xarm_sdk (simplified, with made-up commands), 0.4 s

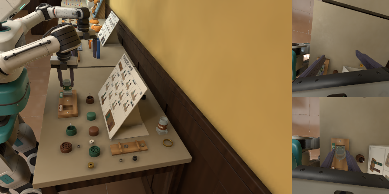R 312 119 94, 2 14 -99, 99 -11 0, 45. L 420 300 183, 0 0 -100, 93 37 0, 128. Base. Camera 361 -1008 693, 31 80 -51, 95 -29 11
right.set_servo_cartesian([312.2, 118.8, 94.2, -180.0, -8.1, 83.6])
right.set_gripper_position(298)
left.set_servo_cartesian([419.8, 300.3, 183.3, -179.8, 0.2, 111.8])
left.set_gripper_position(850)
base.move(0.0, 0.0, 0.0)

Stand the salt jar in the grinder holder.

right.set_servo_cartesian([311.9, 119.8, 89.4, -180.0, -8.1, 83.4])
right.set_gripper_position(260)
left.set_servo_cartesian([419.7, 300.3, 183.3, -179.8, 0.2, 111.8])
